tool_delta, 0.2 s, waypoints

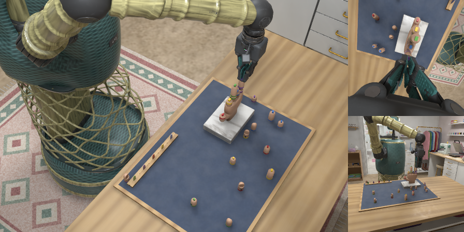R 232 975 939, 0 100 -1, -81 0 58, 5. Camera 1168, 0 79 62, 100 -1 0

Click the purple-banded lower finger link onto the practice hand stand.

R500502503500500500495
